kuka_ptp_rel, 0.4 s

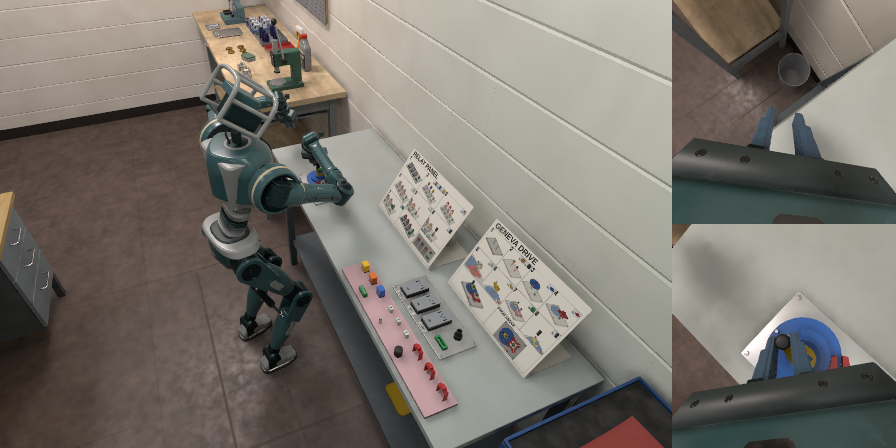R joints 63 3 -70 96 -135 88 40, 454 119 85, 35 30 -89, 65 -76 0, 18. L joints 66 71 -64 94 -116 77 49, 526 469 103, 37 19 -91, 45 -89 -1, 26. Torso joints 391. Base. Camera -525 -1359 1270, 44 60 -66, 80 -60 -1

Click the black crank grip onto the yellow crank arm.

R: PTP_REL {A1 -0.28, A2 0.07, A3 -0.24, A4 -0.13, A5 -0.26, A6 -0.37, A7 -0.04}
R: GRIP(0.0)
